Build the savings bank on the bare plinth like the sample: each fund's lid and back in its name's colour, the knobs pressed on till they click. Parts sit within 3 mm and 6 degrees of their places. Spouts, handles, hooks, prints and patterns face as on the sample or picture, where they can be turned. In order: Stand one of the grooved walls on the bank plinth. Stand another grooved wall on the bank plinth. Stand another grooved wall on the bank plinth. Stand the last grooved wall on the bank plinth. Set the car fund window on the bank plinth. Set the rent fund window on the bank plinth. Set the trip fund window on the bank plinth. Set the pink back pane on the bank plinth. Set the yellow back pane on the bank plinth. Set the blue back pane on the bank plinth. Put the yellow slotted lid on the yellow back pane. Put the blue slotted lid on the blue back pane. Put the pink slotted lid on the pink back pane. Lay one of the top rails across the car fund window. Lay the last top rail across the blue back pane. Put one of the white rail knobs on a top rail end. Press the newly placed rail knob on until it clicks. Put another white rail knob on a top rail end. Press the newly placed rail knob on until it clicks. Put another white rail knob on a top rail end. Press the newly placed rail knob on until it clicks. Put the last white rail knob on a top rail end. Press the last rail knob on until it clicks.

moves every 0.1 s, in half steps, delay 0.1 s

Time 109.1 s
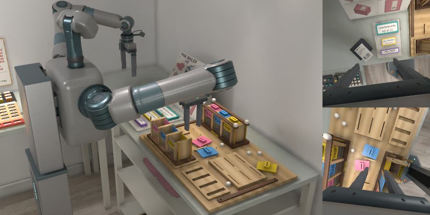C527 R538729640500600500420500440059e551633561 L455701749500600500546500411128e371619756

R622534439500474497500
R624534440500474497500
R624536440500472497500
R624536440501472498500e505538466
R622538439501472498500
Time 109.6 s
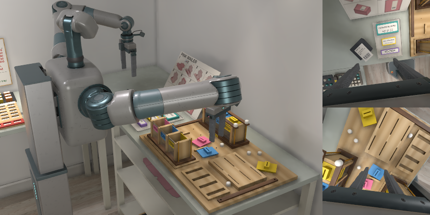C527 R564736628499600500433500426059e554641548 L455701749500600500546500411128e371619756

R622536439501474498500
R622536439500474497500
R624534440500474497500
R624534440500472497500
R620530442500474497500
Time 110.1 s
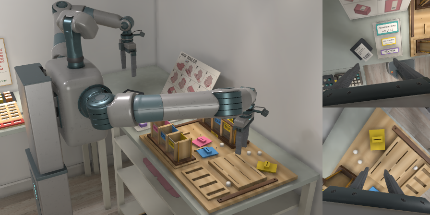C527 R591745615499600500449500414059e554650543 L455701749500600500546500411128e371619756

R610524445500476497500
R590518455500480497500
R565510469501484498500
R539504481
R517502490
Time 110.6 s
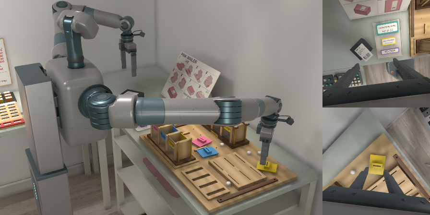C527 R613750605499600500464500407059e555658546 L455701749500600500546500411128e371619756

R505498496
hold
hold
hold
R498512499498498499500
R500524497
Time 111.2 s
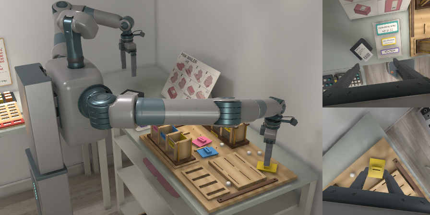C527 R615750604500600500466500406059e555659547 L455701749500600500546500411128e371619756

R500534497
R500532497
R498522499
hold
hold
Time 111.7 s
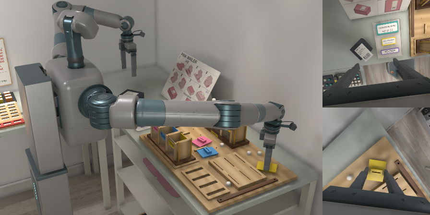C527 R616756604500600500466500406059e555663548 L455701749500600500546500411128e371619756

R498498499500500500460
R497498498500500500460
R498498499500500500460
R497498498500500500490
R498496499500500500490
R498486499500500500490
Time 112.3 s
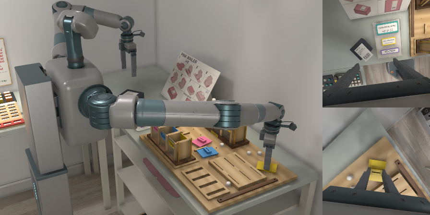C527 R616756604500600500466500406042e555663548 L455701749500600500546500411128e371619756

R498470499e501482506
R496444499e500466500
R487422500500498500500
R461412506500492500500
R432408515500484500500
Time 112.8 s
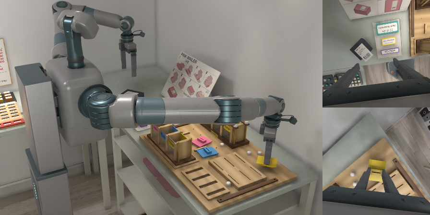C527 R615747604501600499467500406042e555658547 L455701749500600500546500411128e371619756

R402418522502476501500
R384428526500472503500
R371442529500470503500
R367450531500468503500e491458478
R363458533500466503500e491458486
